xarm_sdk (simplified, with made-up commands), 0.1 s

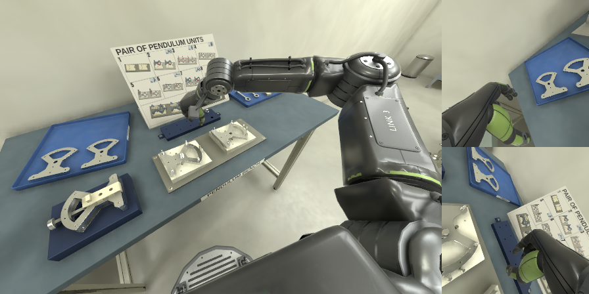R 539 -81 77, 21 -13 -97, 71 70 6, 14, tips 15 27 125, 15 68 126, 7 43 74, -10 40 66, -22 39 60. L 420 481 181, 1 0 -100, -96 -26 0, 80, tips 15 1 124, 24 -95 125, 7 -94 125, -10 -40 66, -22 -39 60. Base. Camera 96 -25 408, 64 -22 -74, -33 -94 0
right.set_servo_cartesian([538.8, -81.4, 76.6, 176.5, 13.7, 134.0])
right.set_gripper_position(124)
right.move_thumb(14.6, 26.6, 124.8)
right.move_index(14.8, 68.0, 125.8)
right.move_middle(6.6, 43.1, 73.6)
right.move_ring(-10.1, 40.0, 66.0)
right.move_little(-21.6, 38.6, 59.5)
left.set_servo_cartesian([419.7, 480.6, 180.8, -179.7, -0.3, -74.7])
left.set_gripper_position(712)
left.move_thumb(15.0, 0.9, 124.3)
left.move_index(24.1, -94.9, 125.3)
left.move_middle(6.7, -94.1, 125.1)
left.move_ring(-9.9, -40.2, 66.1)
left.move_little(-21.6, -38.7, 59.6)
base.move(0.0, 0.0, 0.0)

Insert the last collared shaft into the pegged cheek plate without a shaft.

right.set_servo_cartesian([587.5, -108.8, 73.2, 177.5, 15.2, 122.7])
right.set_gripper_position(121)
right.move_thumb(14.6, 26.0, 124.8)
right.move_index(14.7, 68.0, 125.9)
right.move_middle(6.5, 43.2, 73.9)
right.move_ring(-10.2, 39.9, 66.0)
right.move_little(-21.3, 38.5, 59.5)
left.set_servo_cartesian([419.8, 480.6, 180.8, -179.8, -0.4, -74.7])
left.move_thumb(15.0, 0.8, 124.3)
left.move_index(24.0, -95.6, 125.2)
left.move_middle(6.8, -93.9, 125.1)
left.move_ring(-9.9, -40.2, 66.3)
left.move_little(-21.3, -38.8, 58.7)
base.move(0.1, -0.2, 0.0)
